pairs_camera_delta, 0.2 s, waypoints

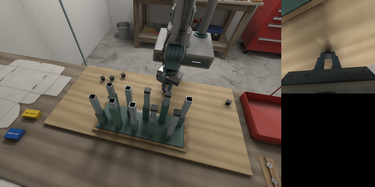R 133 -22 684, 1 63 78, -85 -41 34, 20. Base. Camera 559, -1 -63 -77

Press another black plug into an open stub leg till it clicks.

position x=-4 y=-2 z=-3 grip=-20 | base forward=+0 left=+0 turn_left=+0.0
